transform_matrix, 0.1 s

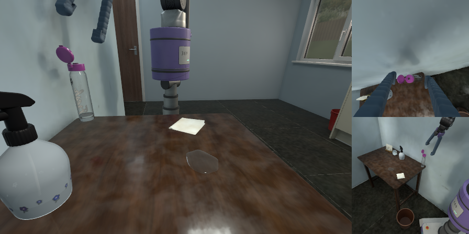R 227 -694 1068, 7 -50 -86, -36 79 -49, 118. Camera 880 -979 983, -60 71 -37, 76 65 0
matrix: -0.929 -0.364 0.066 0.227 -0.346 0.793 -0.501 -0.694 0.130 -0.488 -0.863 1.068; gripper: 0.118

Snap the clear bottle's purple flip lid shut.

matrix: -0.888 -0.457 0.049 0.241 -0.411 0.740 -0.532 -0.713 0.207 -0.493 -0.845 1.057
